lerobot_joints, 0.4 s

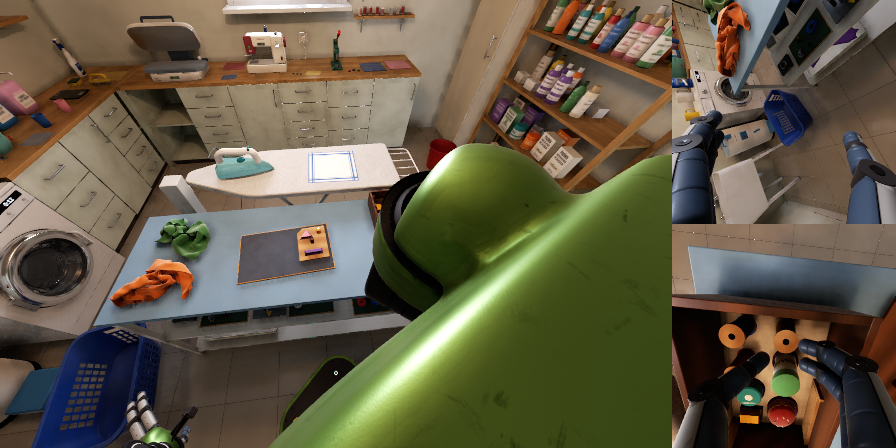R joints 78 40 51 32 -66 126, 268 -856 80, 1 1 -100, -86 51 -1, 31, tips 0 -24 145, 12 24 146, -12 24 147. L joints 6 -30 142 0 -106 0, 368 250 143, 72 8 -69, -69 -7 -72, 126, tips 0 75 145, 12 -74 147, -12 -74 147. Torso joints 657. Base. Head -48 52. Camera 81 -59 855, 41 -46 -79, -74 -67 0
{"right_j1.pos": 78.4, "right_j2.pos": 39.7, "right_j3.pos": 51.5, "right_j4.pos": 32.2, "right_j5.pos": -65.5, "right_j6.pos": 125.9, "right_grip.pos": 25, "right_thumb_x.pos": 0.0, "right_thumb_y.pos": -24.4, "right_thumb_z.pos": 145.3, "right_index_x.pos": 11.5, "right_index_y.pos": 24.0, "right_index_z.pos": 146.5, "right_middle_x.pos": -11.5, "right_middle_y.pos": 23.6, "right_middle_z.pos": 146.8, "left_j1.pos": 5.9, "left_j2.pos": -30.1, "left_j3.pos": 141.9, "left_j4.pos": -0.3, "left_j5.pos": -105.5, "left_j6.pos": 0.0, "left_grip.pos": 100, "left_thumb_x.pos": 0.0, "left_thumb_y.pos": 75.2, "left_thumb_z.pos": 145.4, "left_index_x.pos": 11.5, "left_index_y.pos": -74.1, "left_index_z.pos": 146.5, "left_middle_x.pos": -11.5, "left_middle_y.pos": -74.1, "left_middle_z.pos": 146.5, "t1.pos": 656.7, "forward.pos": 0.0, "left.pos": 0.0, "turn_left.pos": 0.0, "pan.pos": -48.0, "tilt.pos": 52.1}

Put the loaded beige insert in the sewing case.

{"right_j1.pos": 71.7, "right_j2.pos": 27.5, "right_j3.pos": 78.5, "right_j4.pos": 31.3, "right_j5.pos": -80.5, "right_j6.pos": 130.6, "right_grip.pos": 21, "right_thumb_x.pos": 0.0, "right_thumb_y.pos": -22.8, "right_thumb_z.pos": 146.0, "right_index_x.pos": 11.5, "right_index_y.pos": 21.3, "right_index_z.pos": 146.6, "right_middle_x.pos": -11.5, "right_middle_y.pos": 20.6, "right_middle_z.pos": 145.8, "left_j1.pos": 5.9, "left_j2.pos": -30.1, "left_j3.pos": 141.9, "left_j4.pos": -0.3, "left_j5.pos": -105.5, "left_j6.pos": 0.1, "left_grip.pos": 100, "left_thumb_x.pos": 0.0, "left_thumb_y.pos": 75.2, "left_thumb_z.pos": 145.4, "left_index_x.pos": 11.5, "left_index_y.pos": -74.1, "left_index_z.pos": 146.5, "left_middle_x.pos": -11.5, "left_middle_y.pos": -74.1, "left_middle_z.pos": 146.5, "t1.pos": 656.7, "forward.pos": 0.0, "left.pos": -0.1, "turn_left.pos": 0.0, "pan.pos": -48.0, "tilt.pos": 52.1}
